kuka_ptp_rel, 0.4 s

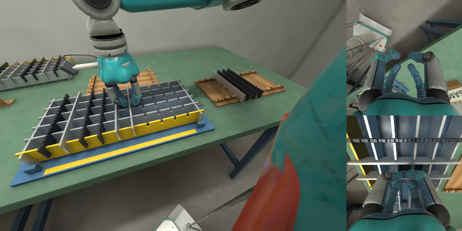R joints 60 42 -69 107 -111 88 -35, 407 -156 62, 1 -1 -100, 33 -94 2, 3, tips 0 -8 122, 8 0 123, 0 8 123, -9 0 122. L joints 106 84 -121 119 -80 60 119, 381 370 165, 0 0 -100, 30 95 0, 27, tips 0 21 123, 20 0 123, 0 -20 123, -20 0 123. Torso joints 531. Base. Head -44 44. Camera 135 -57 269, 52 -50 -69, -70 -72 0

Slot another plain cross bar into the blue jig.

R: PTP_REL {A1 0.00, A2 0.02, A3 0.00, A4 0.06, A5 -0.01, A6 0.01, A7 0.04}
R: GRIP(11.6)
R: SET_thumb({thumb_x 0.0, thumb_y -10.1, thumb_z 3.9})
R: SET_index({index_x 14.0, index_y 0.0, index_z 6.6})
R: SET_middle({middle_x -0.5, middle_y 13.5, middle_z 6.1})
R: SET_ring({ring_x -12.5, ring_y 0.0, ring_z 5.6})
L: PTP_REL {A1 0.02, A2 0.04, A3 -0.01, A4 0.06, A5 -0.03, A6 0.01, A7 0.03}
L: GRIP(27.5)
